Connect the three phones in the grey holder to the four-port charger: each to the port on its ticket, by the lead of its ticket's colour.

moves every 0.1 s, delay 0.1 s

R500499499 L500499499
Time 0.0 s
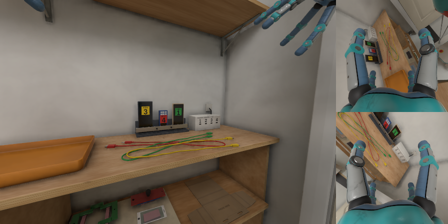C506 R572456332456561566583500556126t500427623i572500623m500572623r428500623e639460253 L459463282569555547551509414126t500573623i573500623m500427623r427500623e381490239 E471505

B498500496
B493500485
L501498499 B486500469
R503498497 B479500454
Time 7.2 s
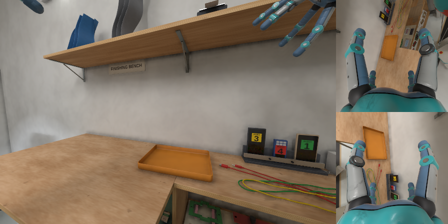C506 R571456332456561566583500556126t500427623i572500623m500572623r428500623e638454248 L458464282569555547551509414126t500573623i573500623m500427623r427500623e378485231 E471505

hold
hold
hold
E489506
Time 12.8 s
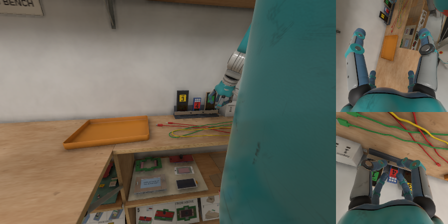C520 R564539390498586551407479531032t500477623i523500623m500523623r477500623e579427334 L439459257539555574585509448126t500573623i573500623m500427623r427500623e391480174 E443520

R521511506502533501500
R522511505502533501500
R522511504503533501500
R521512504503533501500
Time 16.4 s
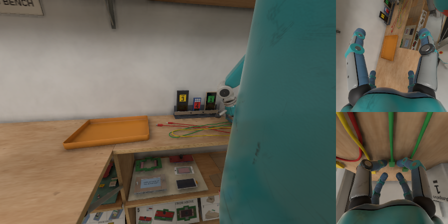C520 R597565394555583510546461580032t500477623i523500623m500523623r477500623e588463349 L439459257539555574585509448126t500573623i573500623m500427623r427500623e392480174 E443520

R500501499t500510500i490500500m500490500r510500500
R500503499t500506498i491500497m500491497r509500497
Rt500515493i479500489m500479489r521500489
R501501500t500519489i472500482m500473482r527500482
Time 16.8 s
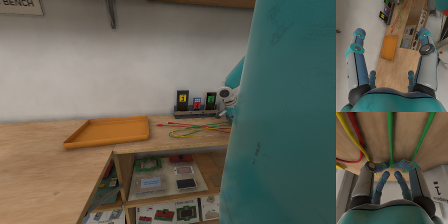C520 R597566393555583509546461580017t500484622i516500622m500515622r485500622e588464349 L439459257539555574585509448126t500573623i573500623m500427623r427500623e392480174 E443520

Rt500517490i477500486m500479487r521500487
Rt500509495i486500493m500495498r506500498
Rt500507497i487500494m500497500r504500499
hold
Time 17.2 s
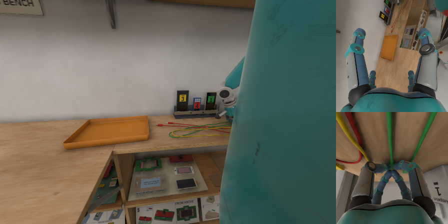C520 R597566393555583510546461580006t500486621i514500621m500506617r494500618e589464349 L439459257539555574585509448126t500573623i573500623m500427623r427500623e392480174 E443520

Rm500496498
hold
Ri488500494m500506504r494500504
Rm500509503r491500503
Rm500509502r491500502
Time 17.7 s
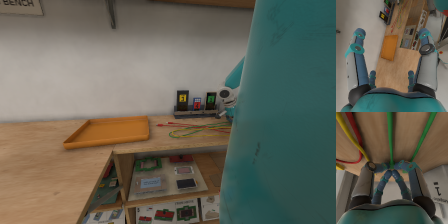C520 R597566393555583510546461580010t500486622i514500622m500509620r491500620e588464349 L439459257539555574585509448126t500573623i573500623m500427623r427500623e392480174 E443520

Rm500508501r492500501
Rm500509501r491500501
Rm500510502r490500502
Rm500510502r490500502
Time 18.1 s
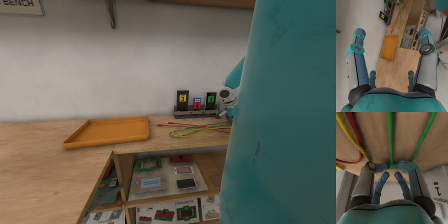C520 R597566393555583510546461580020t500486622i514500622m500519621r481500622e588464349 L439459257539555574585509448126t500573623i573500623m500427623r427500623e392480174 E443520

Rm500511501r490500501
hold
hold
hold
